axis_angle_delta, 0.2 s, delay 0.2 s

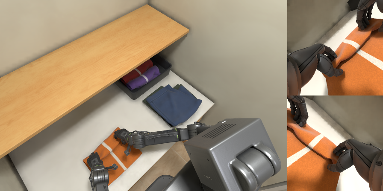R 483 7 33, 14 11 -98, 98 13 16, 39, tips 13 14 104, 17 65 105, 3 65 105, -10 65 102, -23 67 92. L 472 163 32, 14 -11 -98, -98 14 -15, 40, tips 12 -13 105, 18 -65 105, 4 -66 105, -10 -65 102, -23 -67 91. Base. Camera 130 185 1078, 39 -40 -83, -69 -73 3

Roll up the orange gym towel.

right position: 0.3 0.0 1.5; rotation: -0.17 0.98 0.11 10.4; gripper: 3.8; thumb: 0.0 0.0 0.0; index: 0.0 0.0 0.0; ring: -0.1 0.1 0.1; little: 0.0 0.0 0.0
left position: 0.3 0.0 1.5; rotation: 0.18 0.98 -0.11 10.6; gripper: 3.8; thumb: 0.0 -0.1 0.0; index: 0.0 0.1 0.0; middle: 0.0 0.1 0.0; ring: 0.0 -0.1 0.0; little: 0.0 0.0 0.0
base: 0.0 0.0 0.0
